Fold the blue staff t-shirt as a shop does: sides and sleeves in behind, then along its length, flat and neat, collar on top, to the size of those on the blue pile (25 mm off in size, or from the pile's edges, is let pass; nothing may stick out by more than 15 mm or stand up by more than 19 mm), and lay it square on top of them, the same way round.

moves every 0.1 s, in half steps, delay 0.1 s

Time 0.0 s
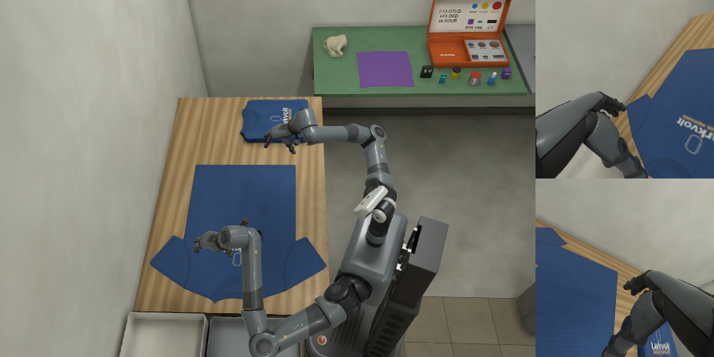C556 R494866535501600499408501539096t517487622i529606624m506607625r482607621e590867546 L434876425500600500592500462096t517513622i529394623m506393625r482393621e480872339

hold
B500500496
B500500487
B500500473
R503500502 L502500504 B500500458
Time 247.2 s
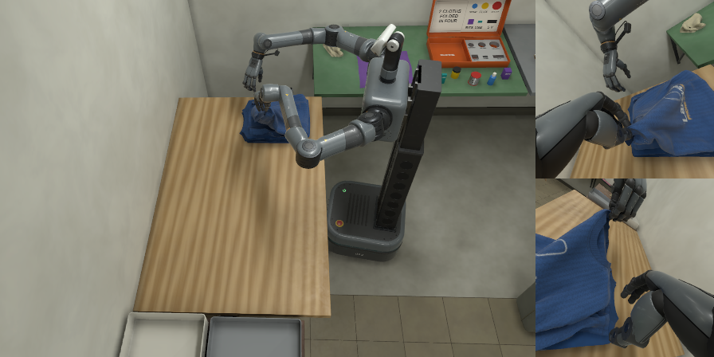C556 R464904671500600500452500412057t517510624i527583625m506584625r484584621e561856702 L478885610500600499541499409000t518454623i525438622m506445627r487446621e522839505

L537474466498498496500
L535476465497496498500
L535476465
L532482466498498499500
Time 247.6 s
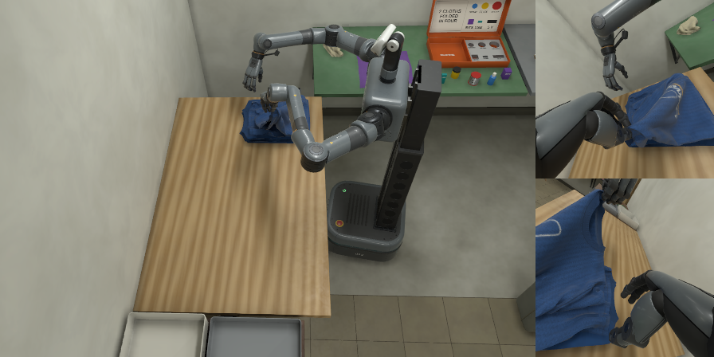C556 R464904671500600500452500412057t517510624i527583625m506584625r484584621e561856702 L485879602501600497543497410000t518454623i525438622m506445627r487446621e527835497

L529484466498498496500
L527486467497498498500
L526488469498498499500
L524490472498498499500
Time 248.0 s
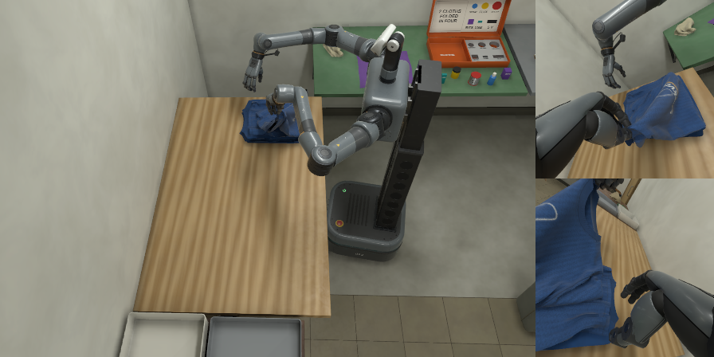C556 R464904671500600500452500412057t517510624i527583625m506584625r484584621e561856702 L492875595502600496544496411000t518454623i525438622m506445627r487446621e533832491

L521492477498498499500
L512496488
hold
L498500499
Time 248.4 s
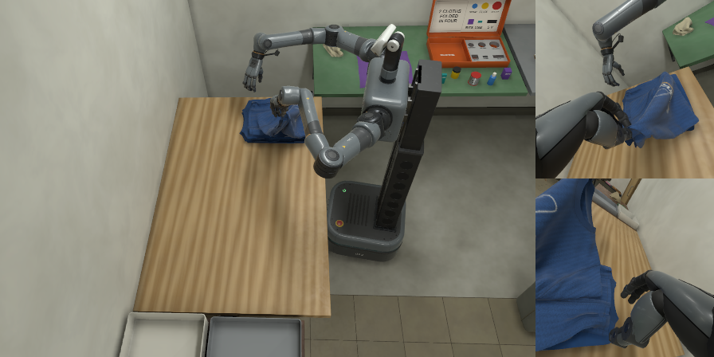C556 R464904671500600500452500412057t517510624i527583625m506584625r484584621e561856702 L496874590502600495546495411000t518454623i525438622m506445627r487446621e538830487

hold
hold
hold
hold
hold
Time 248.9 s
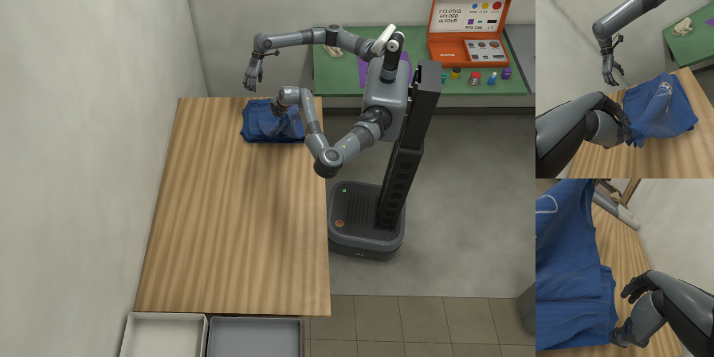C556 R464904671500600500452500412057t517510624i527583625m506584625r484584621e561856702 L496874590502600495546495411000t518454623i525438622m506445627r487446621e538830487

hold
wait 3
R496500488500498500500
R492500479500496500500
R489502472500494500500
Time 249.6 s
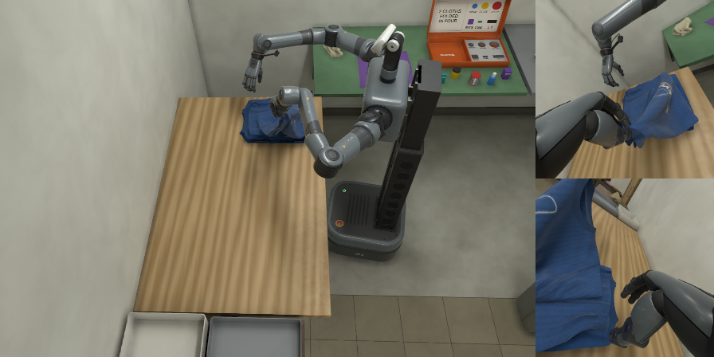C556 R463904669500600500453500412057t517510624i527583625m506584625r484584621e560856702 L496874590502600495546495411000t518454623i525438622m506445627r487446621e538830487

R487504467500492500500e481496482
R485504463500492500500
R484506460500492500500
R484508460500492500500
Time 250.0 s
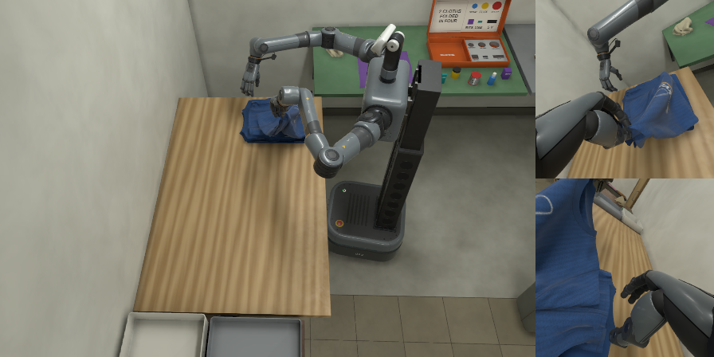C556 R460905662500600500458500409057t517510624i527583625m506584625r484584621e556855698 L496874590502600495546495411000t518454623i525438622m506445627r487446621e538830487

R482510459500490500500
R483512457500490500500
R482514456500490500500
R485514456500492500500
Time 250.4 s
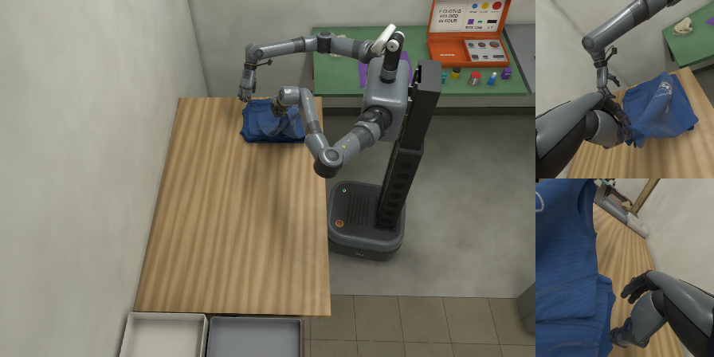C556 R456907653500600500464500407057t517510624i527583625m506584625r484584621e550857690 L496874590502600495546495411000t518454623i525438622m506445627r487446621e538830487

R485516456500492500500
R489518456502494501500
R494522455502496501500
R502526454499496502500
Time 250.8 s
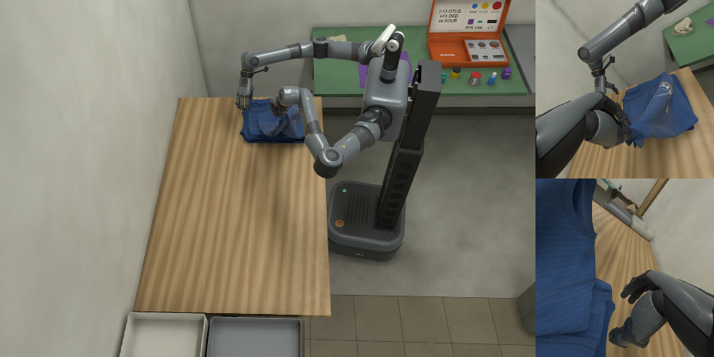C556 R453911643500600501469501405057t517510624i527583625m506584625r484584621e545858682 L496874590502600495546495411000t518454623i525438622m506445627r487446621e538830487

R504528454499496502500e498512487
R508528456500496500500e496508488
R510528457500496500500
R512528461
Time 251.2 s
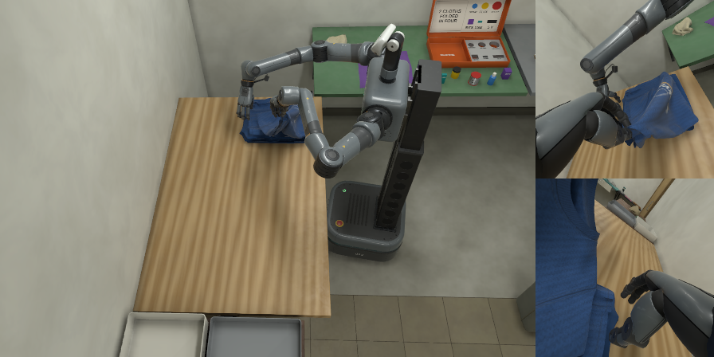C556 R455917634500600500472500404057t517510624i527583625m506584625r484584621e544860679 L496874590502600495546495411000t518454623i525438622m506445627r487446621e538830487

R513526463500498500500
R510524471500498500500
R508520475500498500500
R505512484500498500500
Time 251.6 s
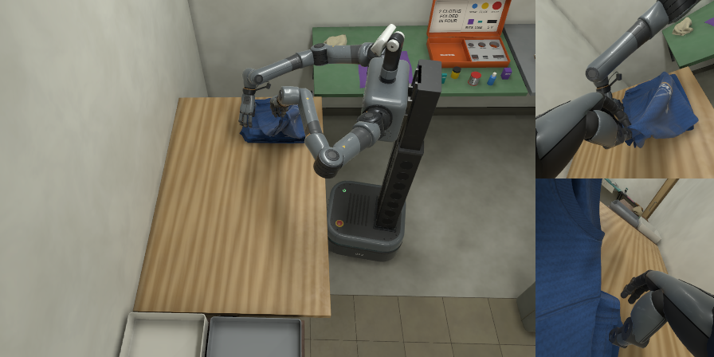C556 R457923626500600500474500403057t517510624i527583625m506584625r484584621e544863677 L496874590502600495546495411000t518454623i525438622m506445627r487446621e538830487

hold
R502500501
hold
hold
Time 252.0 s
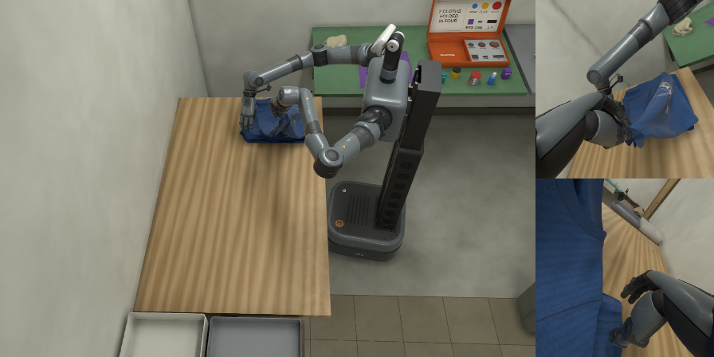C556 R457924625500600500475500403057t517510624i527583625m506584625r484584621e544864676 L496874590502600495546495411000t518454623i525438622m506445627r487446621e538830487

R500504500500498500500
R501510498500496500500
R503516499500494500500
R504518500500494500500
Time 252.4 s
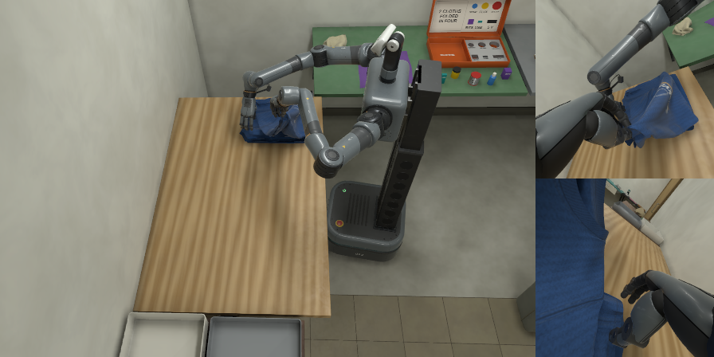C556 R458925625500600500477500403057t517510624i527583625m506584625r484584621e544865676 L496874590502600495546495411000t518454623i525438622m506445627r487446621e538830487

R504520500500492500500
R504520498500492500500
R503520499500492500500
R503518499500492500500
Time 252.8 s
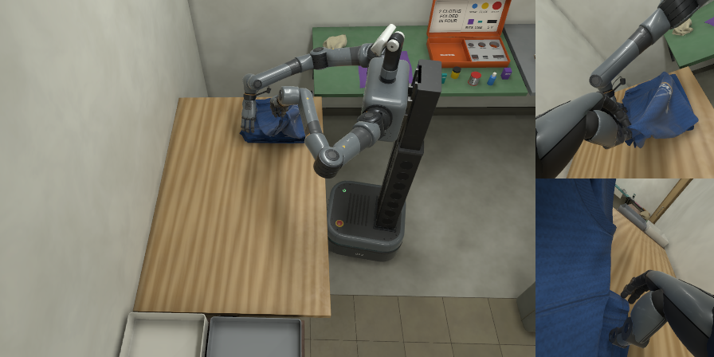C556 R458930625500600500482500402057t517510624i527583625m506584625r484584621e543866673 L496874590502600495546495411000t518454623i525438622m506445627r487446621e538830487

R503516499500494500500
R503512499500496500500
R503506499
hold
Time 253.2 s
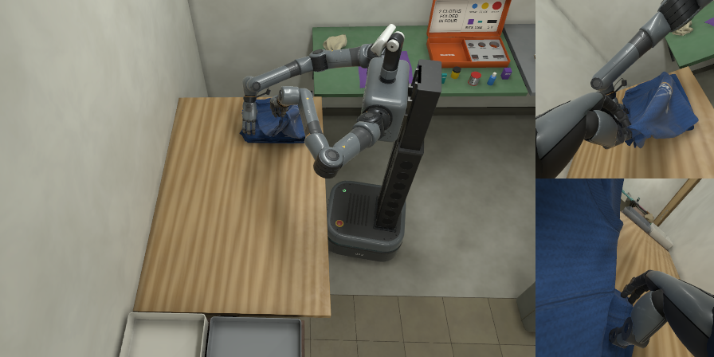C556 R459933624500600500486500401057t517510624i527583625m506584625r484584621e543867671 L496874590502600495546495411000t518454623i525438622m506445627r487446621e538830487

hold
hold
R500504500
R500506500
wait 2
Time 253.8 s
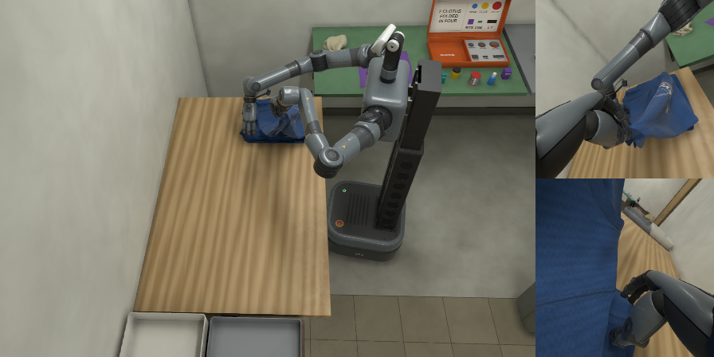C556 R459933624500600500486500401057t517510624i527583625m506584625r484584621e543868670 L496874590502600495546495411000t518454623i525438622m506445627r487446621e538830487

hold
hold
R500502500
R500504500
R500504500
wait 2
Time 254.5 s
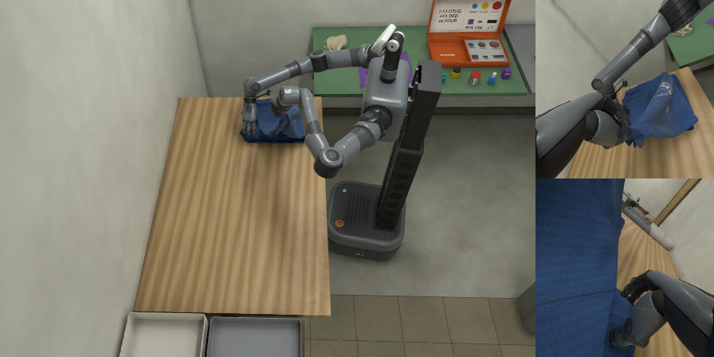C556 R459934624500600500486500401057t517510624i527583625m506583625r484584621e543868670 L496874590502600495546495411000t518454623i525438622m506445627r487446621e538830487

Rt500505500i500495500m500495500r500495500
R500504500
Rt500505500m500495500r500495500
Rt500504500i500495500m500495500r500495500
R500504504t500504500m500495500r500495500
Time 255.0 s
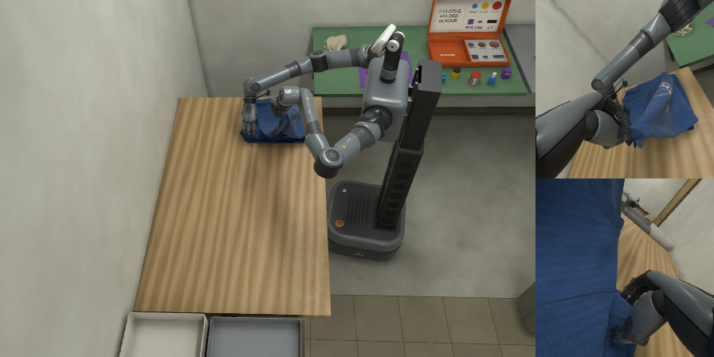C556 R459934624500600500486500401049t517515624i527581625m506579625r485579621e543868670 L496874590502600495546495411000t518454623i525438622m506445627r487446621e538830487

Rt500504500i500495500m500495500r500495500
Rt500504500i500495500m500495500r500495500
Rt500504500i499495500m500495500r500495500
Rt500504500i499495500m500495500r500495500
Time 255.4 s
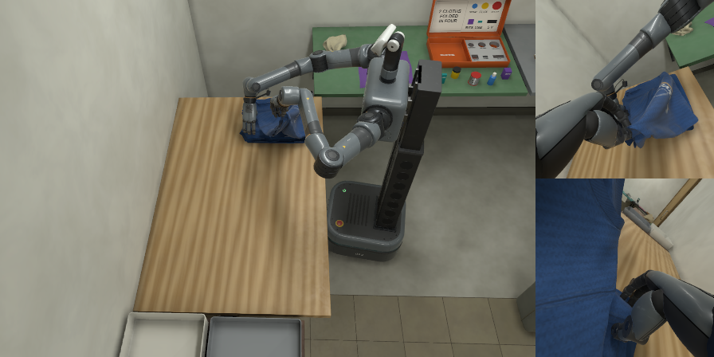C556 R459934624500600500486500401040t517519624i526578625m506574625r485572621e542868670 L496874590502600495546495411000t518454623i525438622m506445627r487446621e538830487

Rt500505500i499494500m500495500r500495500
Rt500505500i499494500m500495500r500495500
Rt500505500i499494500m500495500r500495500
Rt500505500i499493500m500495500r500495500
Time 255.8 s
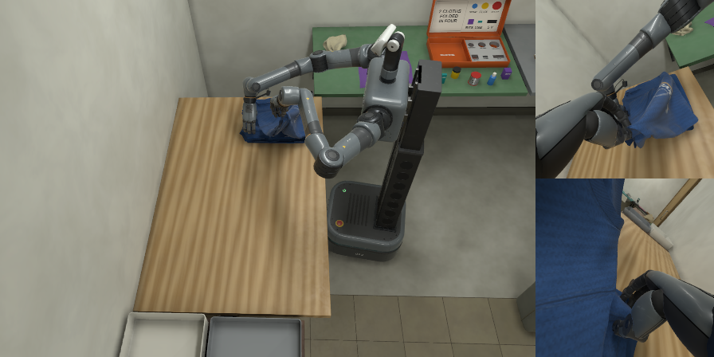C556 R459934624500600500486500401030t517524624i526574625m506569625r486566621e542868670 L496874590502600495546495411000t518454623i525438622m506445627r487446621e538830487

Rt500505500i499492500m500494500r500495500
Rt500505500i499492499m500494500r500495500
Rt500505500i499491499m500494500r500495500
Rt500506500i499491499m500494500r500495500
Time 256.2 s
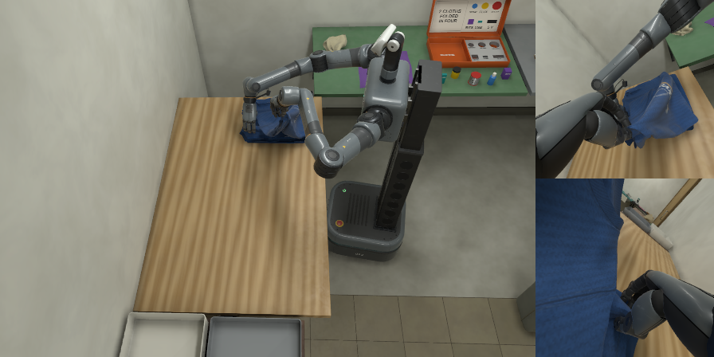C556 R459934624500600500486500401019t517529624i525567625m506562625r486560621e542868670 L496874590502600495546495411000t518454623i525438622m506445627r487446621e538830487

Rt500506500m500494500r500495500
Rt500506499i499492499m500494499r500495500
Rt500507499i499492499m500494499r500495500
Rt500507499m500494499r500495500
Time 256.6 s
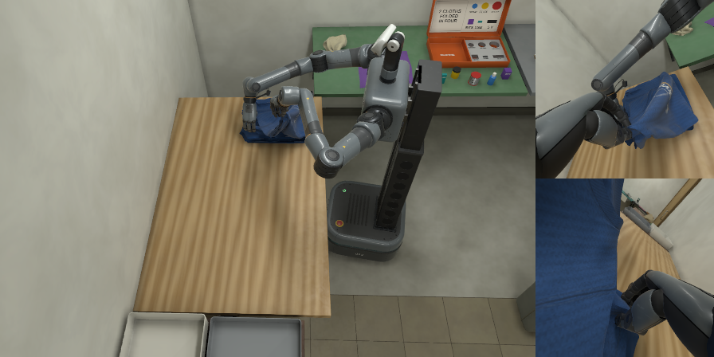C556 R459934624500600500486500401008t517534624i525561625m506557625r487554621e543868670 L496874590502600495546495411000t518454623i525438622m506445627r487446621e538830487

Ri500498499m500494499r500495500
Rt501507498i500494498m500497499r500498500
Rt502518494i499488496m500494497r500498500
Rt503528488i498482494m500491495
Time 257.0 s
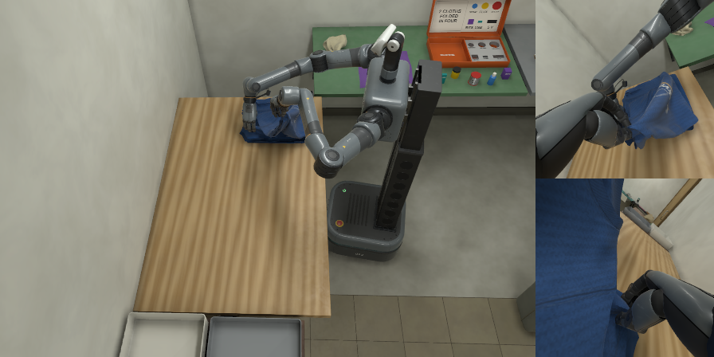C556 R459934624500600500486500401005t517536624i525560625m506556626r487550621e542868670 L496874590502600495546495411000t518454623i525438622m506445627r487446621e538830487

Rt504530487i498481493m500489495
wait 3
Rt504530486
hold
R500496504
R497484505
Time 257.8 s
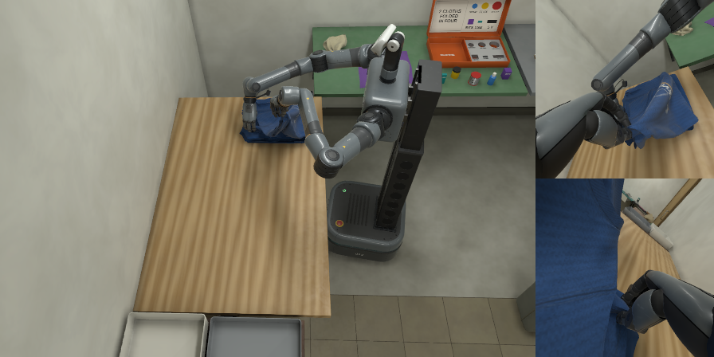C556 R459933624500600500486500401002t516537624i524556625m506556626r487549621e542868670 L496874590502600495546495411000t518454623i525438622m506445627r487446621e538830487

R494472506500502500500
R493462503500504500500m500488494
R493458500e498478508
R493458500500504500500e495476509
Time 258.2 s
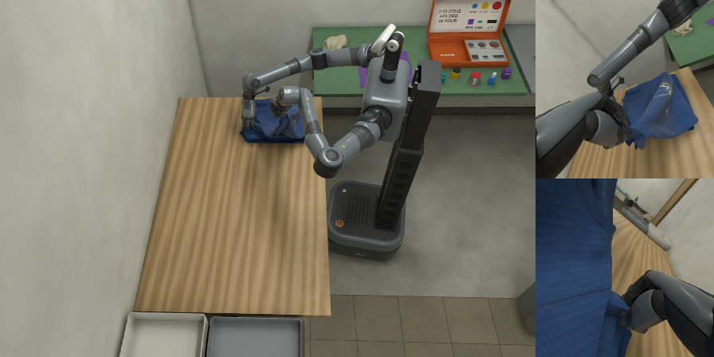C556 R458927625500600500484500401002t516537624i524556625m506556626r487549621e542866672 L496874590502600495546495411000t518454623i525438622m506445627r487446621e538830487

R493460503
R493462503500502500500
R493466503500502500500
R496474502500502500500
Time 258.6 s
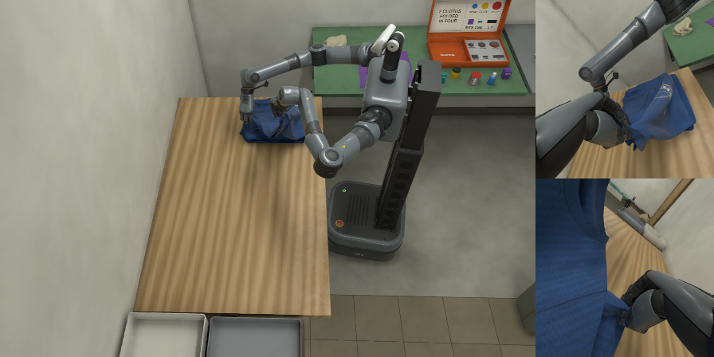C556 R456919626500600500482500402002t516537624i524556625m506556626r487549621e542861673 L496874590502600495546495411000t518454623i525438622m506445627r487446621e538830487

R497484501500502500500
hold
hold
hold
hold
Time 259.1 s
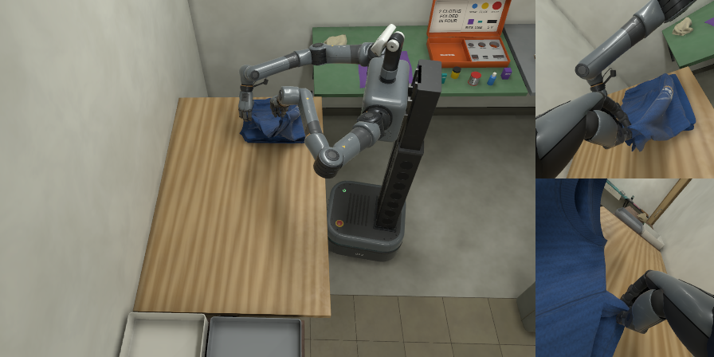C556 R455916626500600500481500402002t516537624i524556625m506556626r487549621e541860674 L496874590502600495546495411000t518454623i525438622m506445627r487446621e538830487

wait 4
R500498500 L502498501e502490501
R500492500e500490500 L502490501e502484501
R500478500e500478500 L500478500e500478500
R502466501e502466501 L500468500e500468500
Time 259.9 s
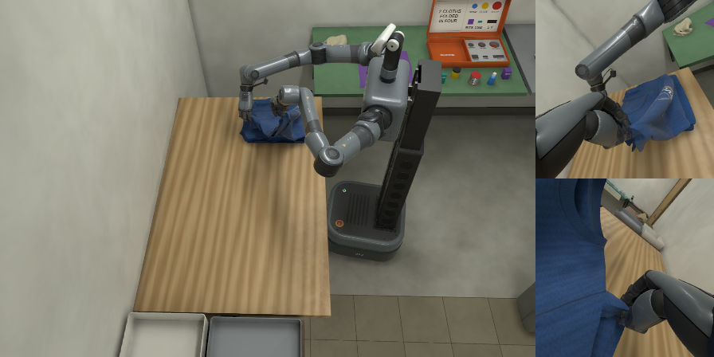C556 R455915626500600500481500402002t516537624i524556625m506556626r487549621e541859674 L496872590502600495546495411000t518454623i525438622m506445627r487446621e538828487

R503456499e502458501 L501456498e500458500
R500448500e499452502 L503446499e500454500
R500450500e499456502 L500450500e500458500
R500458500e500462500 L500458500e500462500
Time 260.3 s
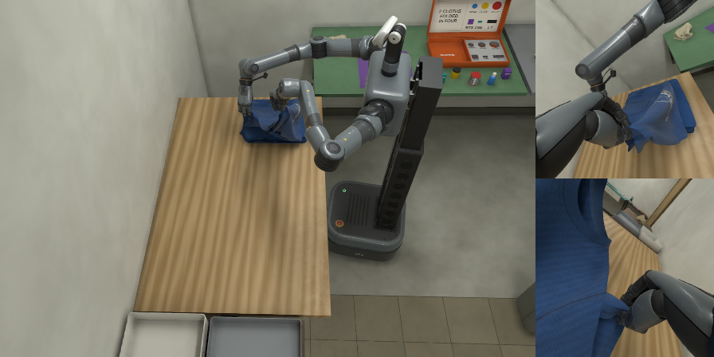C556 R455905626500600500481500402002t516537624i524556625m506556626r487549621e541850674 L496862590502600495546495411000t518454623i525438622m506445627r487446621e538820487

R500464500e500464500 L500464500e500462500
R500466500e500464500 L500466500e500464500
R502464501e500464500 L502464501e500466500
R502460501e500462500 L502460501e500462500
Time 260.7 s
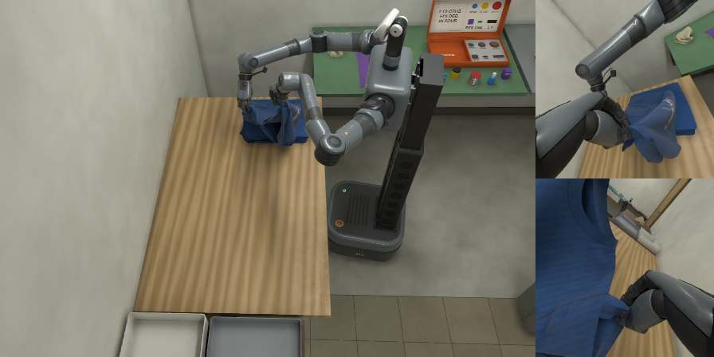C556 R455897626500600500481500402002t516537624i524556625m506556626r487549621e541842674 L496854590502600495546495411000t518454623i525438622m506445627r487446621e538812487

R500460500e500460500 L502458501e500460500
R500462500e500462500 L500462500e500462500
R500462500e500464500 L501464498e500464500
R500464500e500464500 L500464500e500464500
